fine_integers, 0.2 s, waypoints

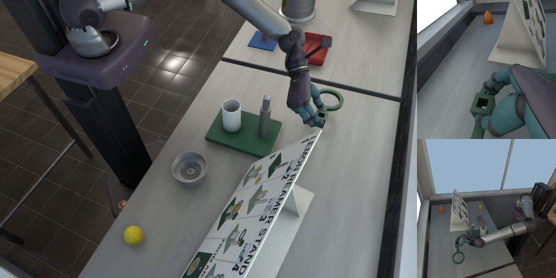R 713 83 84, 66 -9 -74, -13 -99 0, 28, tips 13 25 124, 23 67 125, 7 68 125, -10 41 57, -21 41 52. Base. Camera 673 -529 760, -29 52 -81, 92 38 -9
71259,8277,8408,28848,-1925,11037,2780,1339,2475,12425,2338,6709,12499,684,6801,12484,-960,4106,5706,-2149,4110,5224,0,0,0

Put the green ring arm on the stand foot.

70674,7624,12036,29577,1114,11363,1307,1901,6051,11020,2138,5009,11915,528,5057,11742,-1013,4160,5641,-2147,4201,5035,-13,-24,0
